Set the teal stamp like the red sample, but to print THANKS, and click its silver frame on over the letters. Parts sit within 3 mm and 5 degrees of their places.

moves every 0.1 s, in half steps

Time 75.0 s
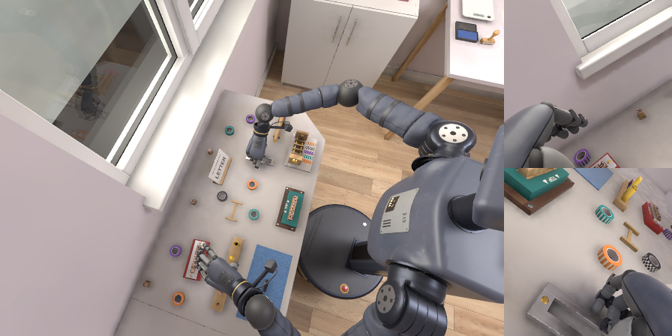C569 R507737357500600500470500405024t516519606i517572608m506544574r490540566l479539560e587673392 L475698256478591536583537458096t515512623i521394624m504394625r487393622l472396602e551708179

R500502500t500506499i501495498l501500497
Rm500500497r500500497
Rt501506499i501494499m500500497r500500497l501501498
R502500499m500500497l501500498
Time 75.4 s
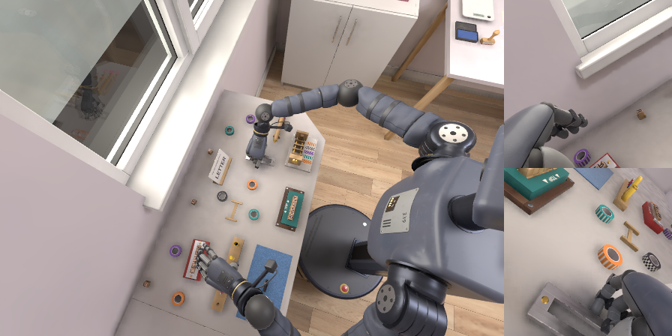C569 R507738357500600500470500405022t516521606i517571607m507544570r490540562l479540556e587673392 L475698256478591536583537458096t515512623i521394624m504394625r487393622l472396602e551708179

R502490499m500500497r500500497l500500498
R503480497502496499500i501493498m500500497r500500497l500500498
R507464486501486502500
R514456472501474502500t500506498m500500497r500501497l500501498
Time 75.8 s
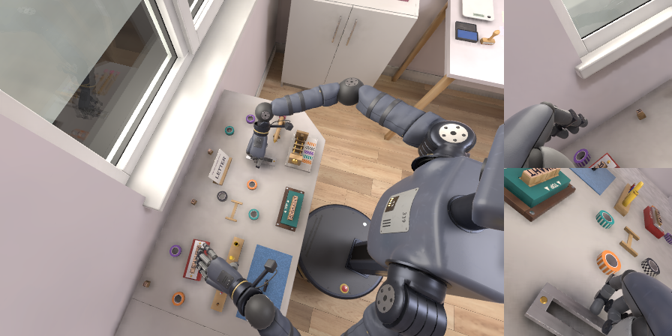C569 R508734356500600500474500403022t517521607i517571608m507544566r490540559l479540554e587671392 L475698256478591536583537458096t515512623i521394624m504394625r487393622l472396602e551708179

R526456454500460500500
R536460437500446500500
R541468424500440500500m500501498r499501499l500501499e472484481
R546474419500438500500e468486477
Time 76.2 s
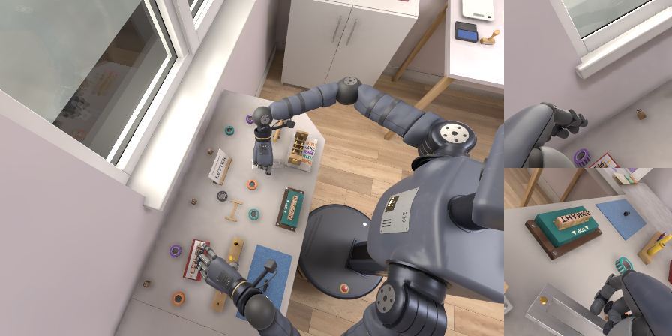C569 R515725343499600500510500401022t517521607i517571608m507544564r490541557l478541552e583668390 L475698256478591536583537458096t515512623i521394624m504394625r487393622l472396602e551708179

R549478416500438500500e466494471
R548482414499436498500r500502499l500500499e463496464
R548486414499436498500e458496457
R548490414500438500500e459498455
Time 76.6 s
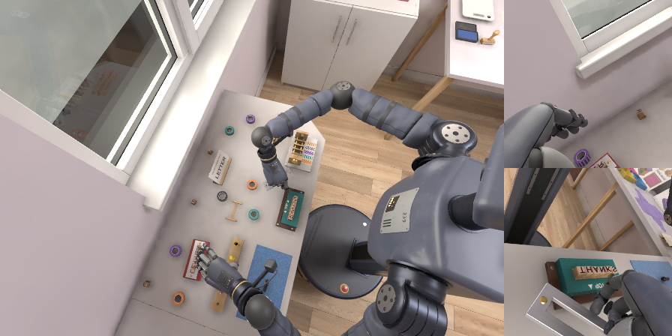C569 R525721325499600500554500416022t517521607i517571608m507545563r490543556l478541551e576666383 L475698256478591536583537458096t515512623i521394624m504394625r487393622l472396602e551708179

R549494416500438500500e459498450
R546496419500438500500e458500444
R541502428499442498500e463502444
R533508440499450498500e468504446
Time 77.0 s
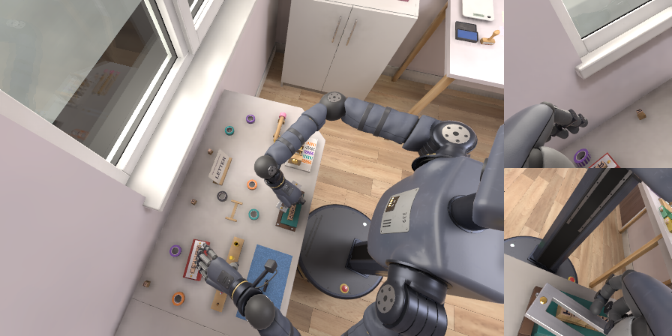C569 R535721308499600499586500449022t517521607i517571608m507545563r490543556l478541551e567666372 L475698256478591536583537458096t515512623i521394624m504394625r487393622l472396602e551708179

R525518457499462498500
R518526471498472501500
R509526485498486501500
R503518497
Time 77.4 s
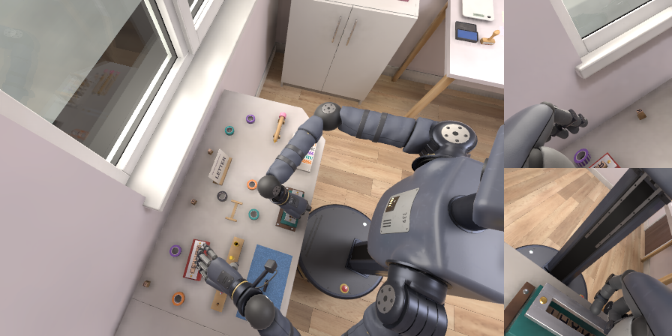C569 R539725301499600498595500468022t517521607i517571608m507545563r490543556l478541551e564669365 L475698256478591536583537458096t515512623i521394624m504394625r487393622l472396602e551708179

R500510500
R500504500500500500500
hold
hold
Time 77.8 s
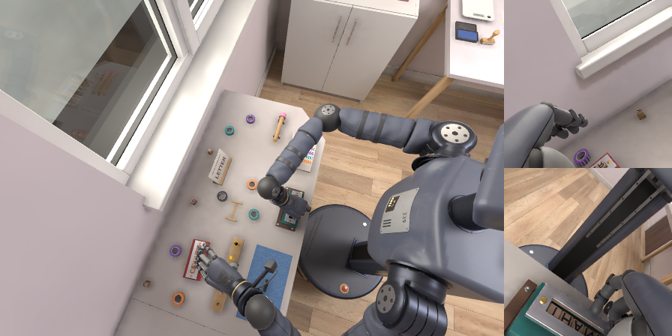C569 R539727301500600498595500468022t517521607i517571608m507545563r490543556l478541551e564670364 L475698256478591536583537458096t515512623i521394624m504394625r487393622l472396602e551708179

R499498498504500498500
R498500496507498497500
R501502497
R500506500
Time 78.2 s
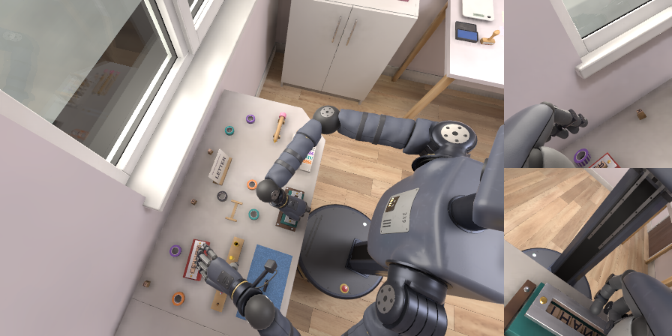C569 R539727300501600502595499469022t517521607i517571608m507545563r490543556l478541551e563669362 L475698256478591536583537458096t515512623i521394624m504394625r487393622l472396602e551708179

R500508500
R500508500
R502508499
R502510499
